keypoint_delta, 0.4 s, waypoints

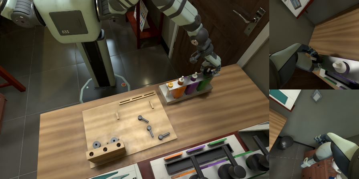R -629 298 291, 1 100 0, -22 0 -98, 81, tips 13 -10 103, 18 89 104, 3 90 105, -11 90 102. L 335 591 470, 0 100 0, -95 0 32, 30, tips 12 -18 105, 20 -60 105, 6 -61 106, -8 -34 56. Base. Camera 1536, -3 84 54, 100 3 0

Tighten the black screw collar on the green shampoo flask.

R501499502 L500501501516501494485501507t502488498i500505499m499507498r500500497 B500500500
